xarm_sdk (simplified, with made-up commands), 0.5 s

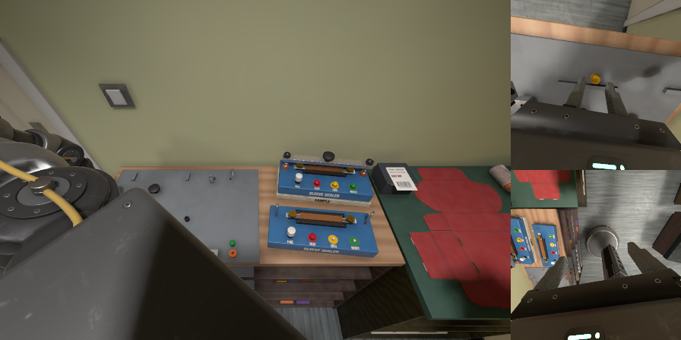R 370 -290 1365, 0 0 -100, -61 -79 0, 110. L 106 726 901, 0 0 -100, 83 56 0, 36. Head 40 49. Camera 111 50 1596, 51 42 -75, 64 -77 0
right.set_servo_cartesian([370.4, -289.6, 1365.1, 180.0, 0.0, -37.4])
right.set_gripper_position(850)
left.set_servo_cartesian([106.1, 725.6, 900.8, 179.9, -0.1, 123.7])
left.set_gripper_position(278)
head.move(39.6, 48.8)

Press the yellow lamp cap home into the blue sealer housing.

right.set_servo_cartesian([370.2, -289.8, 1365.2, 180.0, 0.0, -37.5])
left.set_servo_cartesian([105.1, 725.0, 887.1, 179.9, -0.1, 123.7])
